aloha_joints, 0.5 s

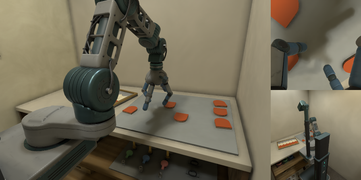R joints 75 -67 22 107 -1 51 -94, 479 -216 64, 1 1 -100, 8 100 1, 59, tips 0 -39 158, 124 0 138, 0 39 157, -124 0 138. Torso joints 587. Base. Camera -218 -453 379, 84 43 -33, 43 -90 -5
[1.318, -1.165, 0.388, 1.862, -0.012, 0.882, -1.635, 0.37, 0.000, -0.039, 0.158, 0.124, 0.000, 0.138, 0.000, 0.039, 0.157, -0.124, 0.000, 0.138, 0.587, 0.000, 0.000, 0.000]

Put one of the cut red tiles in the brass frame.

[1.459, -1.045, 0.487, 1.736, 0.008, 0.916, -1.952, 0.37, 0.000, -0.039, 0.158, 0.124, 0.000, 0.138, 0.000, 0.039, 0.157, -0.124, 0.000, 0.138, 0.587, 0.000, 0.000, 0.000]
